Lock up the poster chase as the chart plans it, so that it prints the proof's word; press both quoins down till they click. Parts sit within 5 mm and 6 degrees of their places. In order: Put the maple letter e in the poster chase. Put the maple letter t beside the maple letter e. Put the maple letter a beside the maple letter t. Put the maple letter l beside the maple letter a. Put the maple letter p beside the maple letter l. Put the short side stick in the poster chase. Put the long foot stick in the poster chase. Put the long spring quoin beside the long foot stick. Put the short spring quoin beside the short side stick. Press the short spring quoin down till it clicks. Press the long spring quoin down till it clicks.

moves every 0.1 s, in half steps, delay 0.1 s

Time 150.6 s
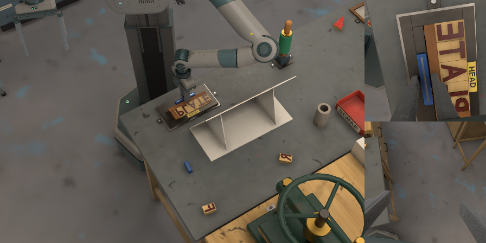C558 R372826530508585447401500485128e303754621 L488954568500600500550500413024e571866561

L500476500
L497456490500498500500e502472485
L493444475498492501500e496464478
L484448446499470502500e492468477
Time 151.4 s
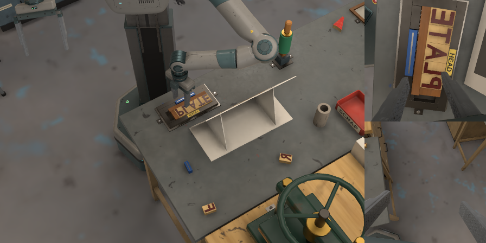C558 R372826530508585447401500485128e303755621 L484943553498600498577500436068e569861557

L477496421492410502500
L482498422492410502500
L484498422492408502500
L491498420490408501500e468520488
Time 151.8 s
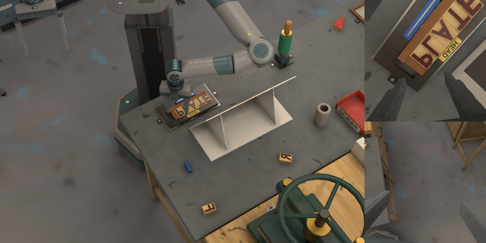C558 R372826531508585447401500485128e303754621 L480943539499600494599500485070e565864555

L493498419491408498500e467518484
L500498419491410498500e462516483
L504498420491410498500e461518483
L510498421491408496500e461516483
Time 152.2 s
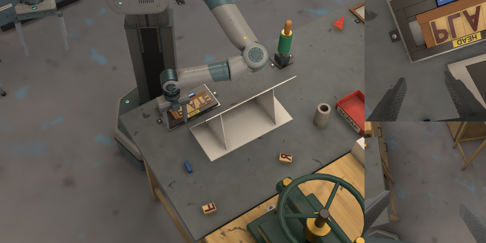C558 R372826530508585447401500485128e303754621 L479942525504599490592500540070e559868553

L515498424492408494500
L519498425494408493500
L522498426494410493500
L526498427496410493500
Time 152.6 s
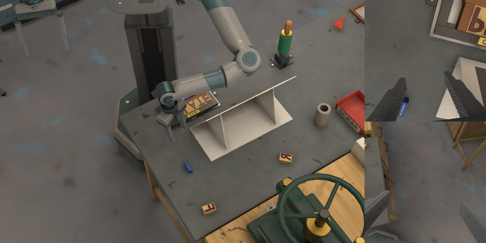C558 R371826530508585447401500485128e303754621 L482942511513599492556500583070e552871550

L531498430496410493500
L531498430498408492500
L533498429498410492500
L535500421498414492500
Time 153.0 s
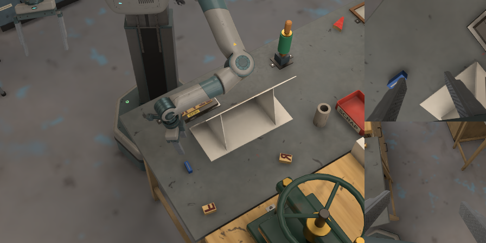C558 R371826530508585447401500485128e303754621 L487943498520598500504499600070e544872547

L538504416498422492500
L531518428498446494500
L522530451499472496500
L514526476498490499500
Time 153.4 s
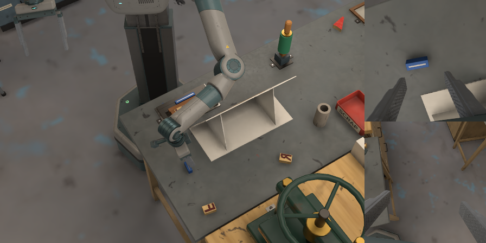C558 R371826530508585447401500485128e303754621 L492945484522597510462499592070e534871542

L508512490
hold
hold
hold
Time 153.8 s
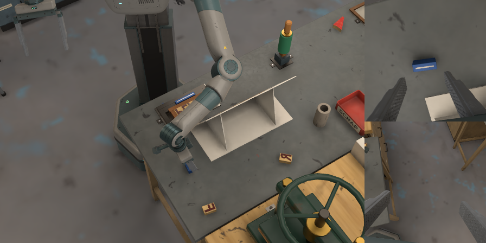C558 R371826531508585447401500485128e303755621 L493947482522597510459500591070e532872542

L496510501500502500495
L490520501500504500500
L490532501
L494536502
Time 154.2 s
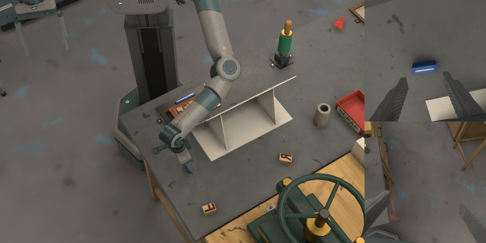C558 R371826530508585447401500485128e303755621 L492950482522597510461500592065e531872542

L499534502
L501528502
L502516501
hold
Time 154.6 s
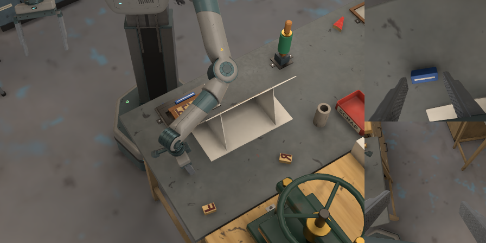C558 R371826530508585447401500485128e303754621 L492955482522597510461500592065e528875542

hold
hold
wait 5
L502498501500500500460
L502498501500500500460
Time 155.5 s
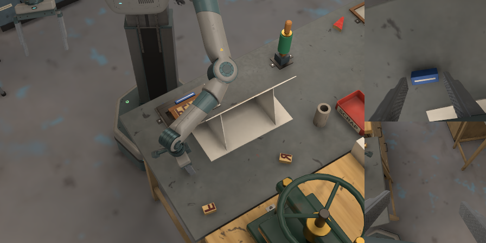C558 R371826530508585447401500485128e303755621 L492956482522597509461500592064e528875542

L502498501500500500460
L503498503500500500490
L501490504500500500490
L501480504498500501490
L501460502
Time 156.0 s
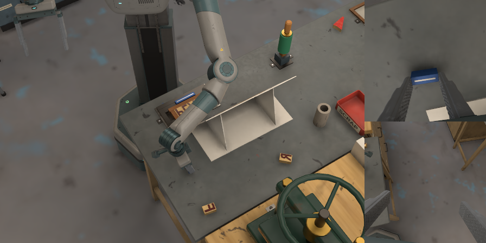C558 R371826530508585447401500485128e303755621 L492955482522597510461500592048e528875542

L502438501
L499424511500508500500
L495426528502524499500
L489444546502546499500
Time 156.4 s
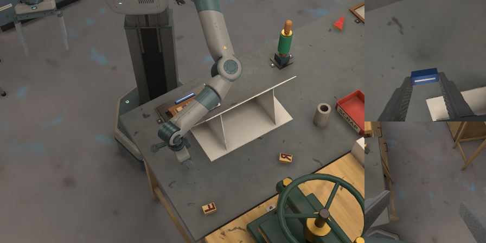C558 R371826530508585447401500485128e303755621 L492945483523597508464501593048e532872542

L488466555502566499500
L486484557502578499500
L484496556502584499500e542490512
L484500556502586499500
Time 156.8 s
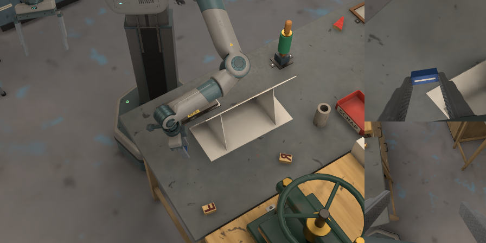C558 R371826531508585447401500485128e303755621 L489939491525597498502501600048e540870543

L483500554502586499500
L481498555502586501500
L481498555502586501500
L482498556501586502500
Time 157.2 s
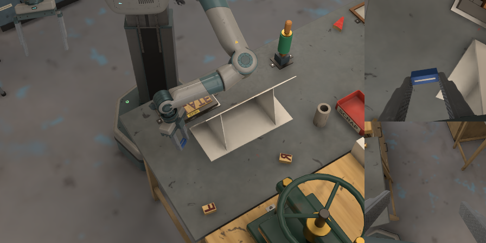C558 R371826530508585447401500485128e303755621 L486940500521597487552500585048e547868546

L480498557500586500500
L482498556500586500500e538480513
L480498557502586499500e536478511
L480498557502586499500e537478513
